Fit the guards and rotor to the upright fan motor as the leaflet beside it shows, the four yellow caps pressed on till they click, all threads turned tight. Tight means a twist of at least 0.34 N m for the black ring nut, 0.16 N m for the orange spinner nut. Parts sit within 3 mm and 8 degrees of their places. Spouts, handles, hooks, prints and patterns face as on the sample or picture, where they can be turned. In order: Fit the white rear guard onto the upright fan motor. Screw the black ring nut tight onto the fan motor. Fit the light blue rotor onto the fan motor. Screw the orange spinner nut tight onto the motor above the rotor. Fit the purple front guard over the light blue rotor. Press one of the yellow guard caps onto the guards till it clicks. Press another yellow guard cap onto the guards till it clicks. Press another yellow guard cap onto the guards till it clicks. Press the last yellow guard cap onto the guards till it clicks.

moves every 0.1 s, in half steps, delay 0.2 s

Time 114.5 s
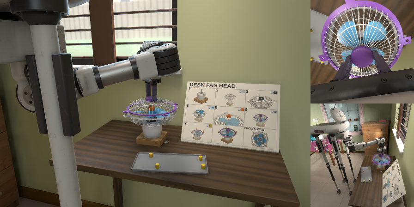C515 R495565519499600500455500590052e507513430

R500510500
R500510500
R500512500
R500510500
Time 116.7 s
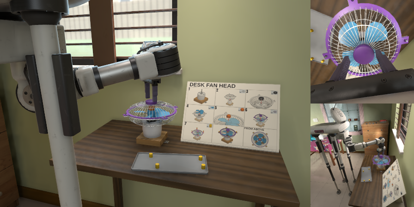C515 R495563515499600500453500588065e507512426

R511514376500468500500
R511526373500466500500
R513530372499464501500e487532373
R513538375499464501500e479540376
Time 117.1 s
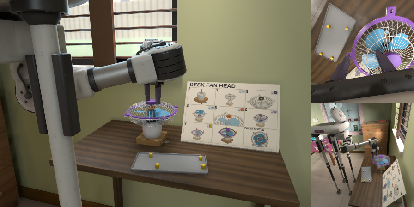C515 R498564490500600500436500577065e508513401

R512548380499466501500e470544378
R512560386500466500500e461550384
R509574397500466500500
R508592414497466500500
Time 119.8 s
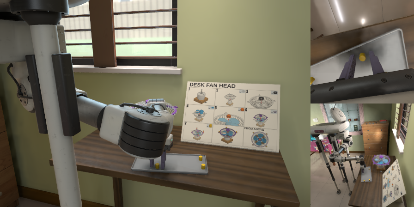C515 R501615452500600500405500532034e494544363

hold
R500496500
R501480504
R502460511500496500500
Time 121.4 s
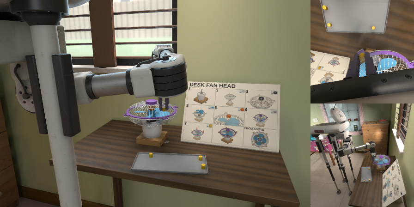C515 R509568488500600499401499485014e509521400

hold
hold
R500516500
R499530501
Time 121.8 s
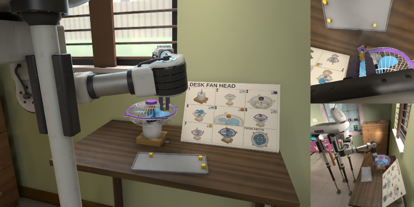C515 R509569489500600500401500484014e509521400

R499532501
R500526500
R501522499
R500522500
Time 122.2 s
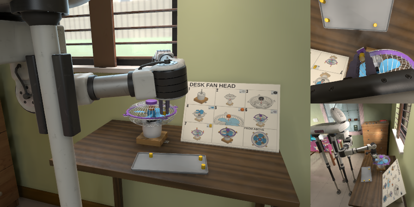C515 R509575490500600500401500484014e509524400

R499522501
R500524500
R500532500
R500538500
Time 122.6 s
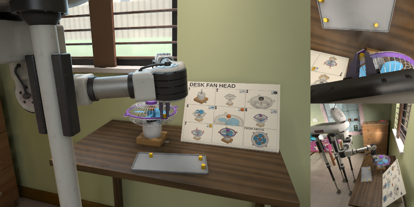C515 R509577489501600501401501485014e509525400

R499538501
hold
hold
R499528501
R499518501
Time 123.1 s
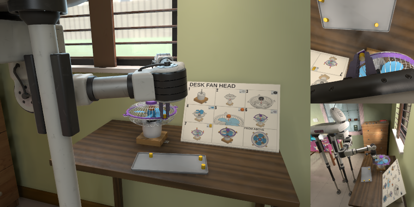C515 R510577489501600501401501485014e509525400

R499508501
R499498501
hold
R499496501
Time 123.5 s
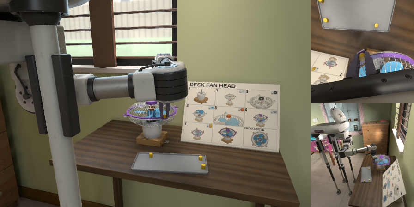C515 R510577489500600500401500485014e509525400

hold
hold
R500500500
hold
hold
hold
R500500500500500500520
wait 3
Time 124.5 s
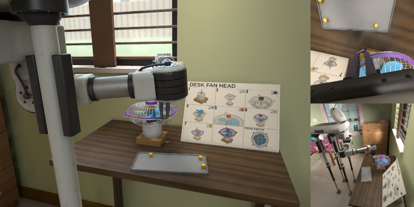C515 R510577489500600500401500484014e509525400

hold
hold
R500494500
R499476501
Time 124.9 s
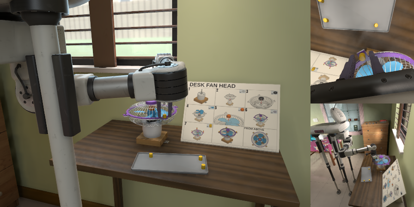C515 R510577489500600500401500484034e509525400

R507458496500506500500
R526448484500520500500
R550464468500534500500
R570510452500540500500
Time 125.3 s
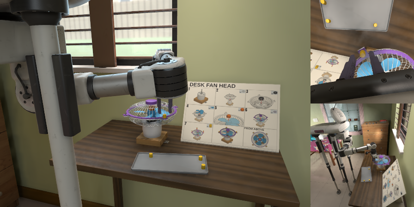C515 R512570488500600500400500490034e508521399

R583552446500544500500
R585578444500544500500
R579584447500544500500
R577588448499544499500
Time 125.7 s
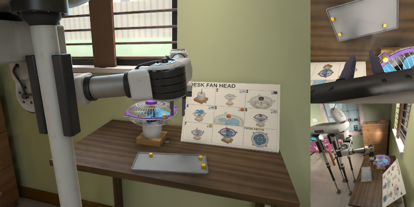C515 R527577478500600500402500520034e507524391

R573588452499544499500
R564586458500544500500
R550576465501536499500
R529558479501524499500e497534494
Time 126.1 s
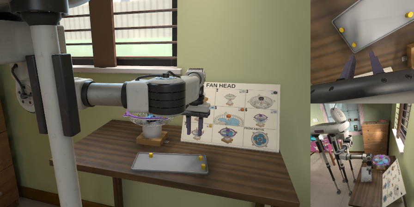C515 R542595468499600500413500549034e506533386

R512538492e499524499
R504520499499504499500e500514503
hold
hold
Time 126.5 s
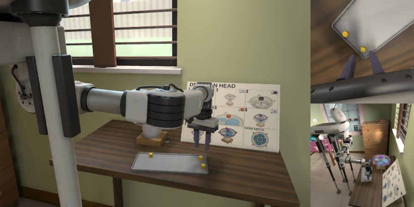C515 R546604465500600500419500559034e506538385

hold
R496514501
R494528500
R494540500
R497538500
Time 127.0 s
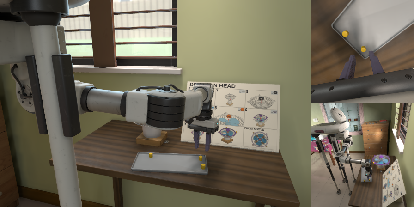C515 R545605465500600500419500559034e505539385

R499532501
R500522500
R500512500
hold
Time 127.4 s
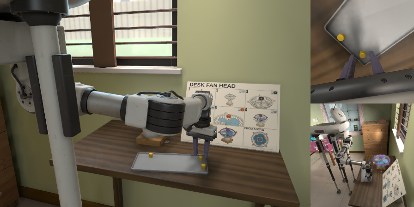C515 R545612465500600500419500559034e505542386

hold
hold
R500500500500500500466
hold
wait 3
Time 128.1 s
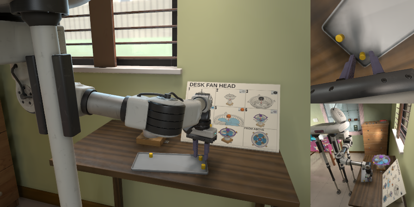C515 R545613465500600500419500559031e505543386

hold
R500490503
R497474508
R492450529500506500500
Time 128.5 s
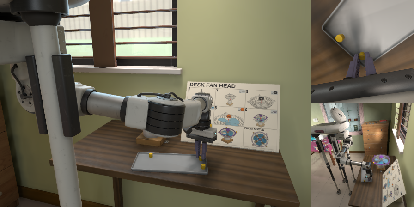C515 R545613465500600500419500559014e505542386

R482430557500516500500
R474416584500526500500
R470412601500534500500
R468412608500538500500
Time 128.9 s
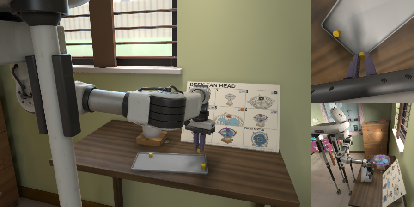C515 R542602473500600500424500565014e508536393

R467414609500538500500
R467414609500538500500
R467416612500538500500
R465418613500538500500
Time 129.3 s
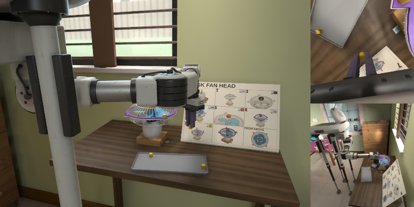C515 R536584495500600499443500582014e510527412

R464420614500540500500
R465432613500538500500
R465452613501536499500
R473484589501526499500
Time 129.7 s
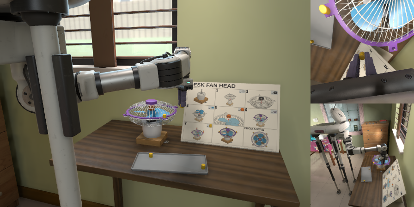C515 R529567518499600499468501595014e506518435

R487520548501516499500
R498534513
R501522499
hold
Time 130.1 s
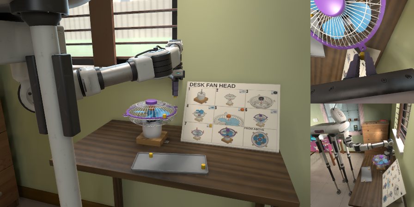C515 R524566533500600499484500599014e503519447

hold
R500518500
R500532500
R500536500
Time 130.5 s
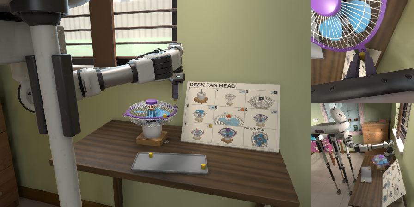C515 R524568533500600500484500599014e503519446

R500528500
R501526499
R501524499
R500524500
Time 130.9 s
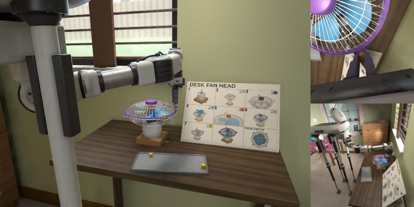C515 R524574533500600500484500599014e503523446

R499532499
R500540500
R500546500
R500548500
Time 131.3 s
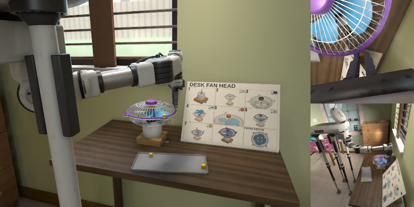C515 R524576533500600501484499599014e504523446

hold
hold
R500534500e501520499
R500522500
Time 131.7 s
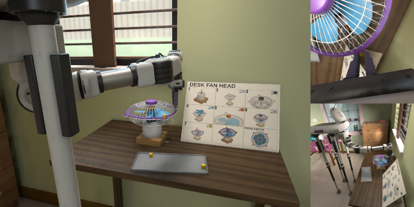C515 R524576533501600501484499599014e504523446

R500510500
R500498500
R500496500
hold
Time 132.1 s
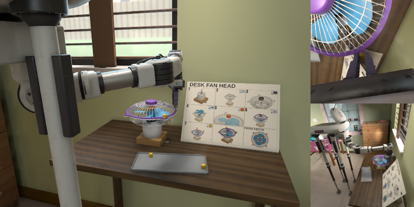C515 R524576533500600500484500599014e504524446

hold
R500496500500500500520
hold
hold
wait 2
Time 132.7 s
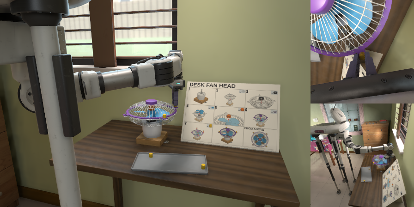C515 R525575533500600500484500599028e504523446

hold
R500490500
R500470500
R505450482
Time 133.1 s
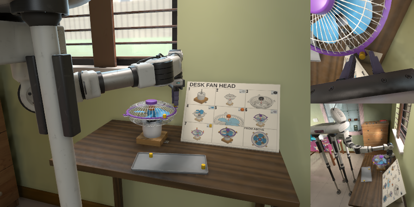C515 R524574533500600500484500599034e503523446

R512442448
R522462412
R528500385
R531534374
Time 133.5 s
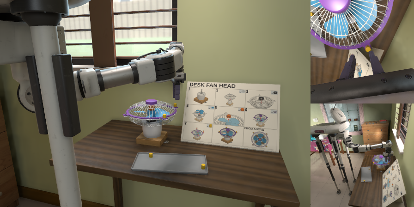C515 R527565524500600500484500599034e506518437

R531550374
R530556375
R528558377e501540385
R528560377e492538388
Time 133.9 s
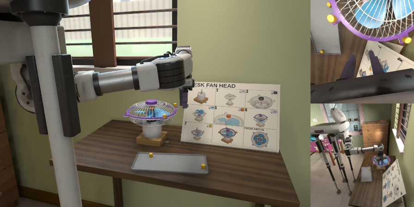C515 R533573498500600500484500599034e510522412

R529562378e485538392
R531562377e478530396
R531562380e475530401
R529566384
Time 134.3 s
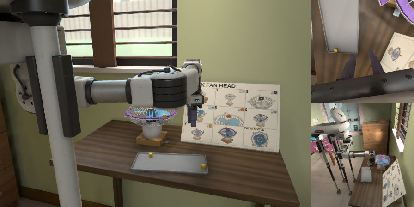C515 R539585473500600500484500599034e507530389

R526564395
R519562417500500500500
R512552451
R505536479
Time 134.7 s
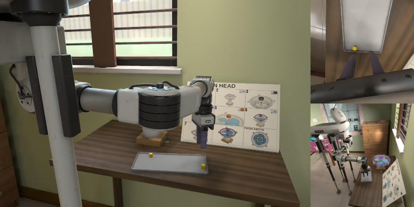C515 R544599451500600500484500599034e501536373

R500518494
hold
hold
hold
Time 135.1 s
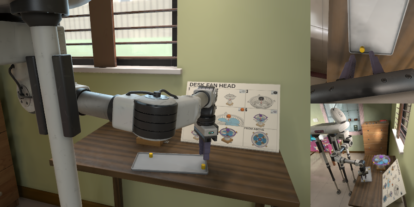C515 R544604449500600500484500599034e500538371

R500514500
R499530499
R499540499
R500538500
R500532500
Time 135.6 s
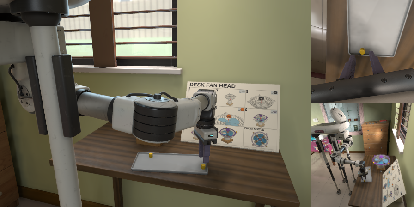C515 R544608449500600500484500599034e499541371

R500524500
hold
hold
hold
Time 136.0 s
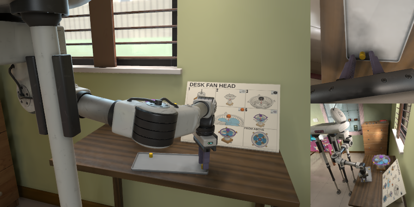C515 R544614449500600500484500599034e499543372

R500500500500500500466
hold
hold
hold
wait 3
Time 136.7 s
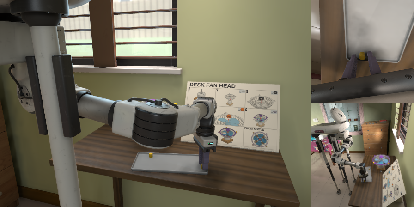C515 R544613449500600500484500599015e499543372

hold
R500496500
R500480500
R499456501
R491424505
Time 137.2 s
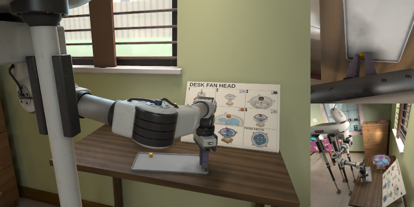C515 R544612449500600500484500599014e499542372

R478398515e503458500
R450392535e505452506
R426400552
R408416565
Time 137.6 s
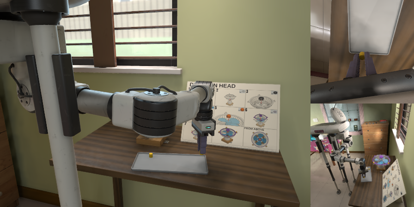C515 R539593452500600500484500599014e500534371

R398428572
R390442576
R389448577
R389452580
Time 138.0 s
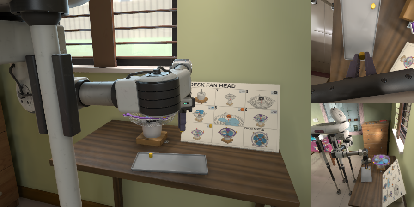C515 R519578466501600500484500599014e503525378

R389454580e522474580
R388454579
R388454579
R386458580
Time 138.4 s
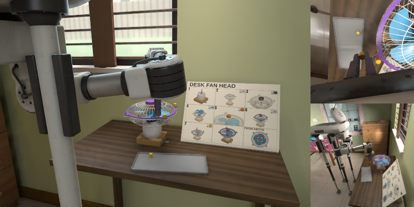C515 R497568483500600500484500599014e507519394

R386466580
R393486576
R405506568
R439528543e497512568
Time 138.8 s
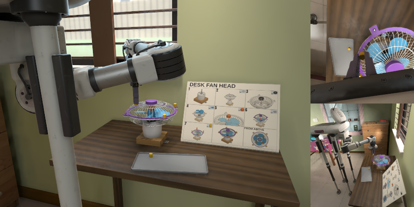C515 R474562499500600500484500599014e508511416

R475540517e502522528
R497530503
R501512499
hold
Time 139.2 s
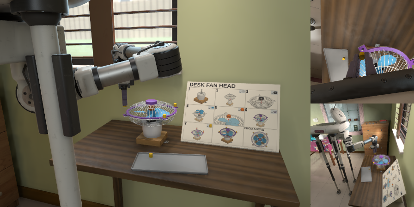C515 R466568504500600500484500599014e507513425

hold
R501514501
R501528501
R501532501
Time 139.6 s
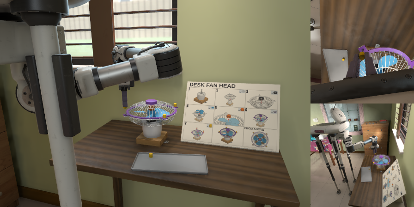C515 R466569504500600500484500599014e508514425

R500528500
R500522500
R499522499
R500520500
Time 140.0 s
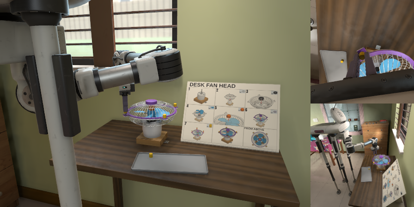C515 R466575505500600500484500599014e508516425

R500524500
R500532500
R500536500
R500538500
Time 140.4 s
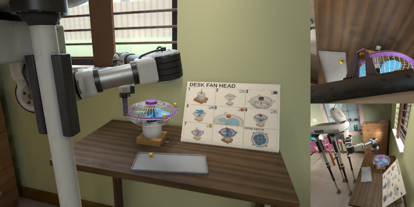C515 R466576505500600501484499599014e508517425

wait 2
R500528500
R500518500
R500508500
R500498500
